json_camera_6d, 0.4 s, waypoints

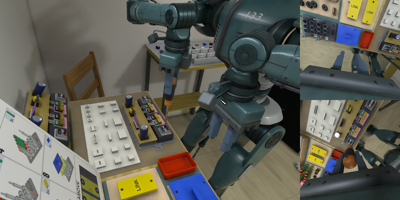R 65 -39 626, -6 83 56, 47 -47 75, 32. L 158 88 456, -6 83 56, -35 -54 76, 34. Base. Camera 534, 6 -83 -56
{"right": {"position": [0.065, -0.039, 0.626], "rotation": [-0.882, -0.305, 0.360, 0.468, -0.471, 0.747], "gripper": 0.032}, "left": {"position": [0.158, 0.088, 0.456], "rotation": [-0.934, 0.149, -0.324, -0.351, -0.542, 0.763], "gripper": 0.034}, "base": [0.000, 0.000, 0.000]}

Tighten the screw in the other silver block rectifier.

{"right": {"position": [0.064, -0.039, 0.628], "rotation": [-0.192, -0.552, 0.812, 0.979, -0.053, 0.196], "gripper": 0.020}, "left": {"position": [0.157, 0.088, 0.456], "rotation": [-0.934, 0.151, -0.323, -0.352, -0.542, 0.763], "gripper": 0.034}, "base": [0.000, 0.000, 0.000]}
